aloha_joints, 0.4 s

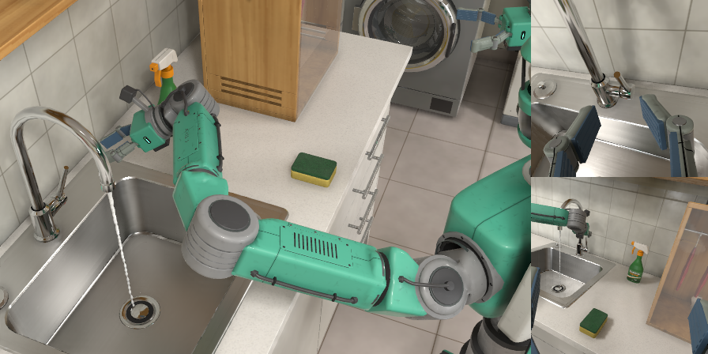R joints 144 59 78 136 68 21 67, 376 -87 1282, 54 84 -7, 84 -55 -4, 116. L joints 130 56 55 90 -129 -85 -91, 618 613 1104, 45 73 -51, 86 -52 1, 40. Torso joints 232. Base. Camera -426 902 1983, 62 -40 -68, -54 -84 0
[2.260, 0.986, 0.954, 1.565, -2.244, -1.487, -1.590, 0.34, 2.508, 1.036, 1.353, 2.379, 1.183, 0.360, 1.175, 1.00, 0.232, 0.000, 0.000, 0.000]

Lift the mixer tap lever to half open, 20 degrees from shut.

[2.276, 0.973, 0.962, 1.557, -2.200, -1.512, -1.618, 0.34, 2.509, 1.034, 1.353, 2.378, 1.183, 0.360, 1.175, 1.00, 0.232, 0.000, 0.000, 0.000]
